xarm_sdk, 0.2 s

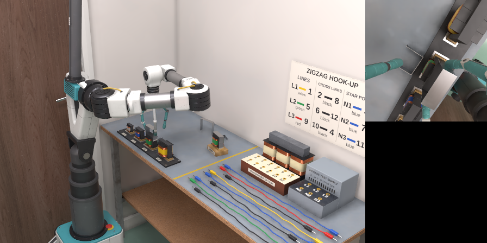R 364 -82 900, 2 1 -100, -100 -2 -2, 83, tips 0 -53 199, 40 21 200, -39 23 200. Base. Camera -622 -1761 1837, 51 75 -42, 82 -57 0
arm.set_servo_cartesian([364.4, -82.1, 900.4, -178.7, 0.4, -88.7])
arm.set_gripper_position(402)
arm.move_thumb(0.0, -52.8, 199.5)
arm.move_index(39.6, 21.4, 199.8)
arm.move_middle(-39.3, 22.6, 199.8)
base.move(0.0, 0.0, 0.0)

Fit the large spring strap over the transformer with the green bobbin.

arm.set_servo_cartesian([365.2, -81.7, 878.9, -178.7, 0.4, -88.7])
arm.set_gripper_position(382)
arm.move_thumb(0.0, -53.0, 199.3)
arm.move_index(36.1, 21.2, 199.6)
arm.move_middle(-36.3, 22.2, 199.6)
